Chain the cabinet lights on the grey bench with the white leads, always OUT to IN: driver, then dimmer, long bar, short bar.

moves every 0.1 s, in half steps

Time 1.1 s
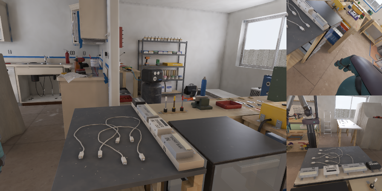C514 R437538296500600500591500542096t515488623i521606624m504606625r487607622l472604602e377411309

R497498500
B501502499
B504508498
B509517496
B514526494
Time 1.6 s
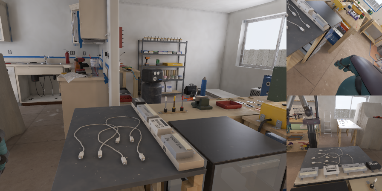C514 R437538300500600500591500542096t515488623i521606624m504606625r487607622l472604602e377411312

B519534492
B523542490
B527548488
B530553487
B532557486
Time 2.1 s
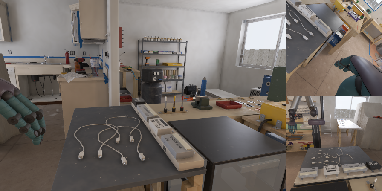C514 R439538322500600500592500538096t515488623i521606624m504606625r487607622l472604602e379411335

R500500500 B534561485
B535563484
B536565484
B536565484
B535563485
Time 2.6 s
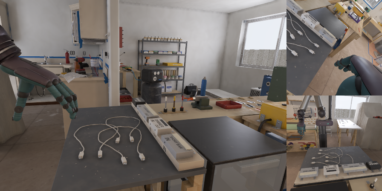C514 R443538353500600500594500533096t515488623i521606624m504606625r487607622l472604602e384411369

B534560486
B532557486
B529552487
B525546488
B521539490
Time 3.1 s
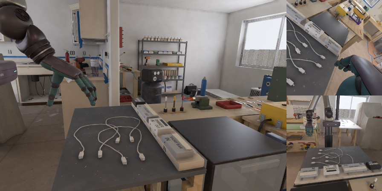C514 R447538378500600500596500529096t515488623i521606624m504606625r487607622l472604602e389411398

B518532492
B514524494
B509516496
hold
hold
